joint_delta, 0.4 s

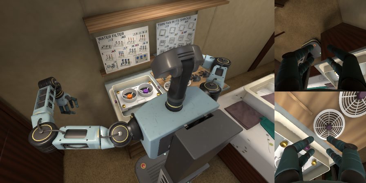R joints 86 67 -85 103 -87 90 -4, 466 -301 120, -1 8 -100, -76 -65 -4, 30, tips 18 -23 131, 19 23 131, -19 24 131, -19 -23 131. L joints 116 73 -111 82 -74 98 -22, 456 446 179, -8 -15 -98, 86 -50 0, 32, tips 19 24 131, 19 -24 131, -19 -24 131, -19 24 131. Torso joints 649. Base. Camera -185 251 828, 65 -26 -72, -43 -90 -6

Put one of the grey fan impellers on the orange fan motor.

R469618513376510495451501t500500500i500500500m500500500r500500500 L500499500500500500500501t500500500i500500500m500500499r500500500 B500500500
